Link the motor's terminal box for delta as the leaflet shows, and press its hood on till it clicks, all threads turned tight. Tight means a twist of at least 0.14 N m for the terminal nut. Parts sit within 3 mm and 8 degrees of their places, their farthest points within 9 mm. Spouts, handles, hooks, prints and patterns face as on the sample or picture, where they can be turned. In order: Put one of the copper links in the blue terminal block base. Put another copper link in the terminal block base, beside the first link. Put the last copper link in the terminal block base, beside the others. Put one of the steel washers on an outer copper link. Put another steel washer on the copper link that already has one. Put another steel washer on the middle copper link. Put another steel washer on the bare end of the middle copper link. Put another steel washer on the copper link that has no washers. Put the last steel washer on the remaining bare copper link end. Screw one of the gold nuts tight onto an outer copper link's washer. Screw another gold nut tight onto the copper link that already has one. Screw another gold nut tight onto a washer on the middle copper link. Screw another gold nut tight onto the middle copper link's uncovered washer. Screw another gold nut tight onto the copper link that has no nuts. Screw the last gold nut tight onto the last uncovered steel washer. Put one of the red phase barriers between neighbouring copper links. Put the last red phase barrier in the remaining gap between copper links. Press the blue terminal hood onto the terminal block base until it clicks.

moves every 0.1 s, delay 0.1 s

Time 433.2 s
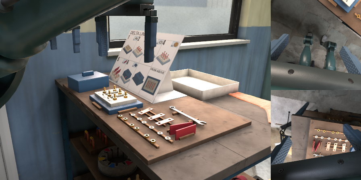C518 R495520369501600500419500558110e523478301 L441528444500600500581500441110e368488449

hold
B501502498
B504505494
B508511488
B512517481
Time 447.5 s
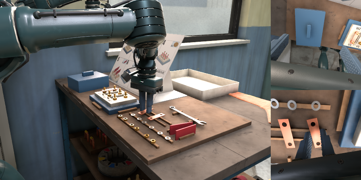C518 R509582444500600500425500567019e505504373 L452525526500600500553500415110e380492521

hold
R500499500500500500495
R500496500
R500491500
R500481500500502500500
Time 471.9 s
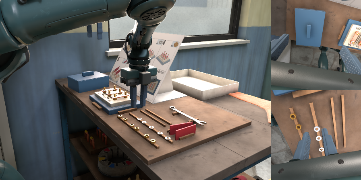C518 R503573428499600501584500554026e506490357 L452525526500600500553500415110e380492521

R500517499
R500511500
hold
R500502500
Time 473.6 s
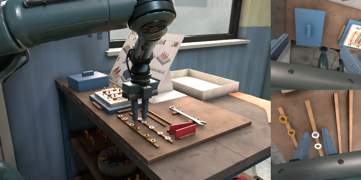C518 R504583428500600500584500554026e507495360 L452525526500600500553500415110e380492521

hold
hold
R500498500
R499494500500500500497
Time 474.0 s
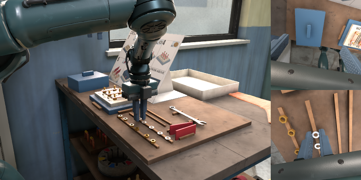C518 R504582428500600500584500554015e506495360 L452525526500600500553500415110e380492521

R500486500
R500476500e498486494
R499469504e496481498
R495466510
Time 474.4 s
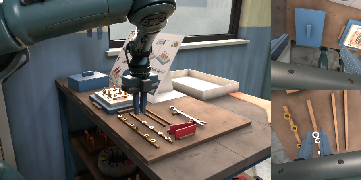C518 R504573428501600500584499554015e506490359 L452525526500600500553500415110e380492521

R490471522
R484481535
R480490545
R478497548
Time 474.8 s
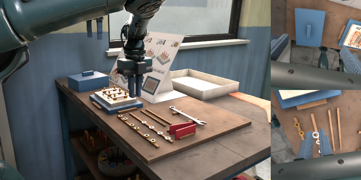C518 R497564441500600500584500554015e502486370 L452525526500600500553500415110e380492521

R477500549
R478500548e481506546
R478500549e477507546
R478500549
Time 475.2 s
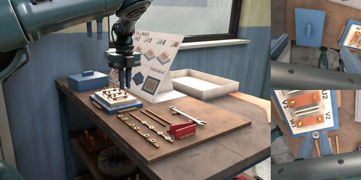C518 R487564462500600500584500554015e494489390 L452525526500600500553500415110e380492521

R480501545
R482501539
R485503531
R490506524
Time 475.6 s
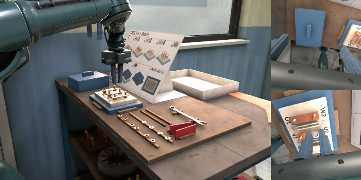C518 R479565478500600499584501554015e483495405 L452525526500600500553500415110e380492521

R494508515
R498508506
R500506501
hold
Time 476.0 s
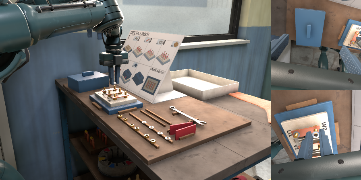C518 R478568482500600500584500554015e480498409 L452525526500600500553500415110e380492521

R500501500
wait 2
R500501500
R500502500
R500504500
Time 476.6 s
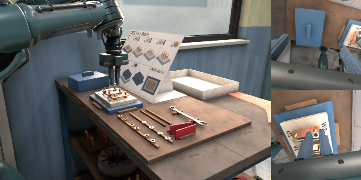C518 R478569482500600500584500554015e480499409 L452525526500600500553500415110e380492521

R500505500
R500506500
R500506500
R500499500
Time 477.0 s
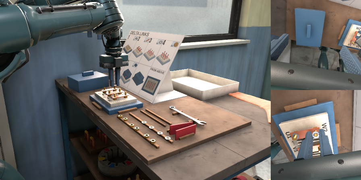C518 R478571482500600500584500554015e480500409 L452525526500600500553500415110e380492521

hold
hold
hold
hold
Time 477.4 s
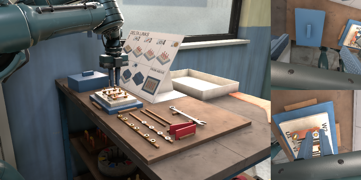C518 R478570482500600500584500554015e480499409 L452525526500600500553500415110e380492521

hold
R500498500
R500497500
R500496500
R500497500
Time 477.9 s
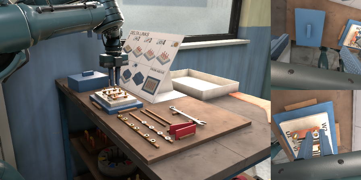C518 R478569482500600500584500554015e480499409 L452525526500600500553500415110e380492521

R500498500
hold
hold
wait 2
R500502500500500499500
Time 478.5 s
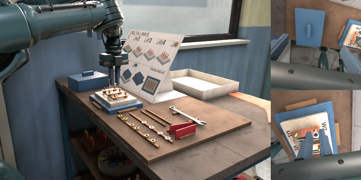C518 R478568482500600500584500554015e480499408 L452525526500600500553500415110e380492521

R500504500
R500506500
R500506500
R500506500
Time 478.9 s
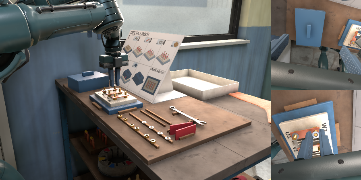C518 R478570482501600500584499554015e480499409 L452525526500600500553500415110e380492521

R500506500
R500506500
R500505500
hold
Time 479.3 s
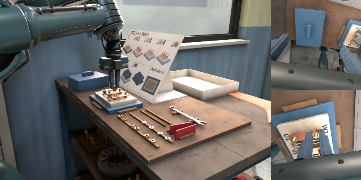C518 R478572482501600500584499554015e480501409 L452525526500600500553500415110e380492521

hold
R500501500500500500508
hold
hold
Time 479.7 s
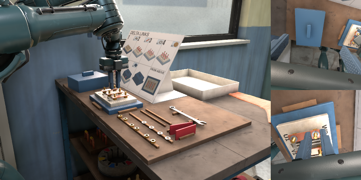C518 R478572482501600500584499554022e480501409 L452525526500600500553500415110e380492521

hold
R499500499
R499495499
R500488498500500500503
R503482494
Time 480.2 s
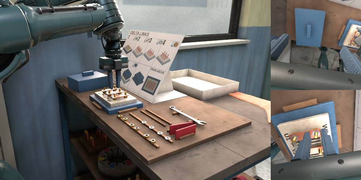C518 R478570482501600500584499554024e480499408 L452525526500600500553500415110e380492521

R508482485
R515488471
R520495459
R523500452
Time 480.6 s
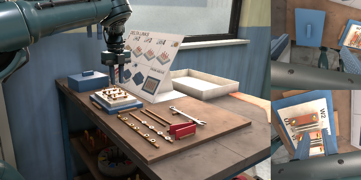C518 R483565471501600500584499554025e489493398 L452525526500600500553500415110e380492521

R523502451
R523503450
R523503449e520491454
R523504449499501501500e516492454
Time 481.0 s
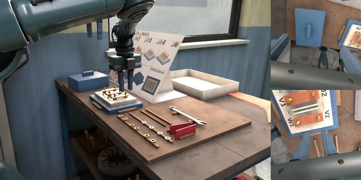C518 R493566450501600501584499554025e500489378 L452525526500600500553500415110e380492521

R524503450
R524504450
R522506454
R518511461
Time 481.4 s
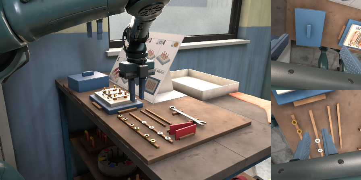C518 R504568429501600501585499553025e505488358 L452525526500600500553500415110e380492521

R514516470
R508521482
R503521493
R500516499
